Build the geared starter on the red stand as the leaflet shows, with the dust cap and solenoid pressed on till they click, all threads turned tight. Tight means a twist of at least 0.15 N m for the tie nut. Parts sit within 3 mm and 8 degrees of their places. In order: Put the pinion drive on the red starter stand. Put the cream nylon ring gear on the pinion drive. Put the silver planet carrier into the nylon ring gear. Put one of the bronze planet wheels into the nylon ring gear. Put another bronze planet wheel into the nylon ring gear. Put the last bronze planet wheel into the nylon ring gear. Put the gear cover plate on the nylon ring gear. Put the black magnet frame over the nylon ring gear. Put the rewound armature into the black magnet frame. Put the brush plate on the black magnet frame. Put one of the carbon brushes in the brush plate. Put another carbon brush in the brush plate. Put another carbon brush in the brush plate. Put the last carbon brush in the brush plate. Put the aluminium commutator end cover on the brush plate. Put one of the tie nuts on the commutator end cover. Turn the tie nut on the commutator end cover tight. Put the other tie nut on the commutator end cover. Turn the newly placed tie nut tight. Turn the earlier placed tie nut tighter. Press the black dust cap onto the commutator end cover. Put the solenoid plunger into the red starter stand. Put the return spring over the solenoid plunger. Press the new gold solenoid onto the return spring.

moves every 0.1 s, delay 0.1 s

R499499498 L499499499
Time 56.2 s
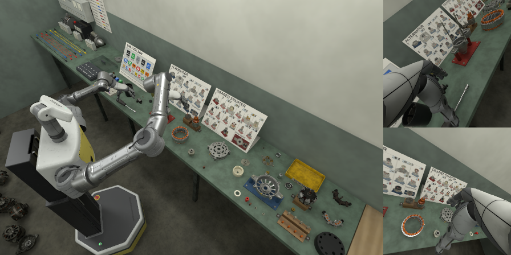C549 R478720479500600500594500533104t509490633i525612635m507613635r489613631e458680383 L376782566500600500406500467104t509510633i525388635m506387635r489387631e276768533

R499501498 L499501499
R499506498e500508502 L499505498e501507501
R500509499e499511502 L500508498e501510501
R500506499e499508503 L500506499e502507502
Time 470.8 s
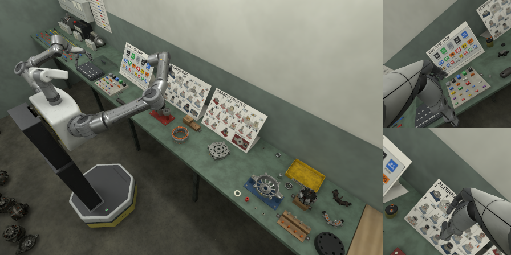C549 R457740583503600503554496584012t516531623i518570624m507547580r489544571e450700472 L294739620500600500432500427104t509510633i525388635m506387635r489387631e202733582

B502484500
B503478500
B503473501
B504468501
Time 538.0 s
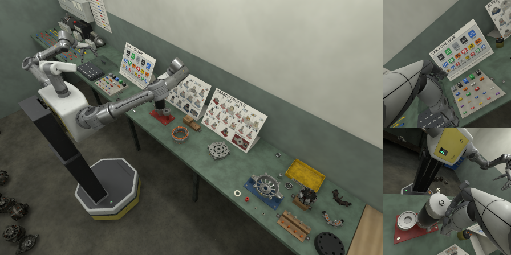C549 R452758561500600500400500491000t518540621i520561622m507548568r489546560e456697486 L299739636500600500432500426104t509510633i525388635m506387635r489387631e208732598

R501508498500518500500t504529486
R501508498500518500500t504529486
R501508498500518500500t504529486
R501508498500518500500t504529486
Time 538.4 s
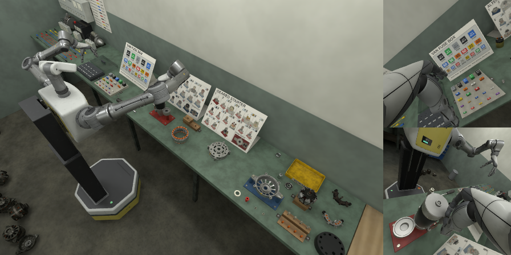C549 R452758561500600500402500517000t518540621i520561622m507548568r489546560e458696479 L299739636500600500432500426104t509510633i525388635m506387635r489387631e208732598

R501508498500518500500t504530486e502497485
R501508498500518500500t504530486e502497485
R501508498500518500500t504530486e502498485
R501508499500517501500t504530486
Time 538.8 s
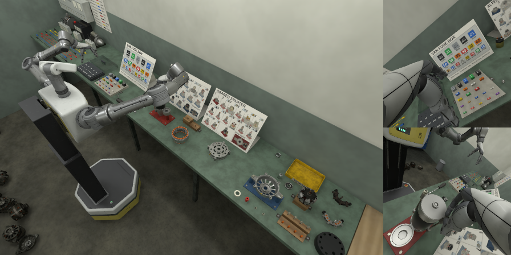C549 R452758561500600500409500542000t518540622i520561622m507548568r489546560e459694472 L299739636500600500432500426104t509510633i525388635m506387635r489387631e208732598

R501504499500511500500t504530486
R501500499t503523490i503481489
R501499499t501508497i501493496
Rt500499499i500500499
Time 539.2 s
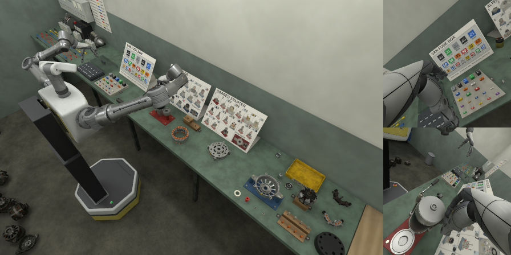C549 R452757561500600500417500555000t518540622i520561623m507548568r489546560e459692468 L300739636500600500432500426104t509510633i525388635m506387635r489387631e208732598

hold
Rt500498500i500501500
Rt500498500i500501500
Rt500497500i500503500
Rt499496500i499504500
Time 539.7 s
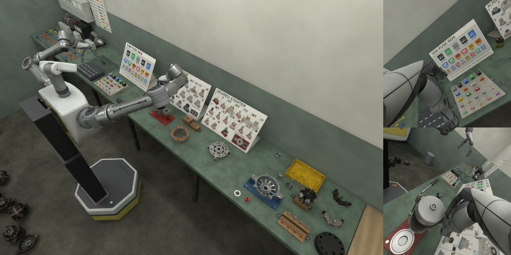C549 R452757561500600500417500556002t518537622i520563623m507548568r489546560e459692467 L300739636500600500432500426104t509510633i525388635m506387635r489387631e208733598

Rt500497500
Rm500499505r500498504
Rt500499500i499501500m500498508r500497507
Ri499501501m500498508r500497507
